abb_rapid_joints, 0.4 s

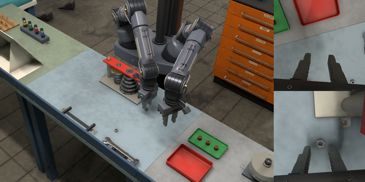R joints -48 69 -14 73 -3 52 145, 454 146 43, 0 -1 -100, -98 20 0, 33. L joints 9 49 5 52 -24 78 -126, 620 324 172, 0 0 -100, 82 -57 0, 33. Torso joints 575. Base. Camera 1572 600 1246, -67 -31 -68, -44 90 3
T_ROB_R: MoveAbsJ [-47.8,69.2,-13.7,72.8,-3.1,52.3,145.0], vmax, fine, tool0;
T_ROB_R: g_MoveTo 33.1;
T_ROB_L: MoveAbsJ [9.1,49.0,4.6,51.9,-23.9,77.9,-126.1], vmax, fine, tool0;
T_ROB_L: g_MoveTo 32.8;
Set_torso [575.5];
Set_base [0.0,0.0,0.0];

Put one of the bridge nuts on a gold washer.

T_ROB_R: MoveAbsJ [-50.1,69.8,-17.6,73.8,1.6,51.0,158.1], vmax, fine, tool0;
